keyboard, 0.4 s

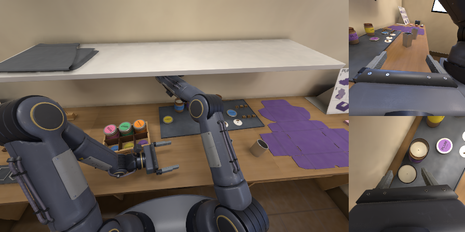R 33 511 651, 39 87 31, 61 1 -79, 79. L -10 531 266, 95 14 28, 28 0 -96, 110. Base. Head -8 46. Camera 635, 0 73 69, 100 0 0

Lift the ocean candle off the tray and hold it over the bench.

R> a2 f16
